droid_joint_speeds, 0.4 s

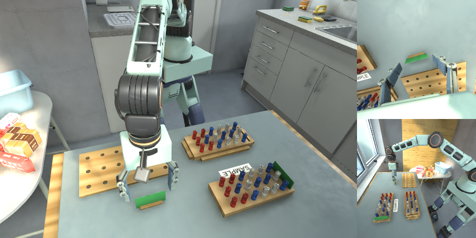R joints 44 58 9 55 -8 68 -19, 537 -419 83, 0 0 -100, -28 -96 0, 100. Torso joints 349. Base. Camera 828 -549 563, -63 46 -63, 56 83 4

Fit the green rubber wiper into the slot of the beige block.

[0.00, 0.01, 0.00, 0.00, 0.00, -0.01, 0.00, 0.28, 0.000, 0.000, 0.000, 0.000]
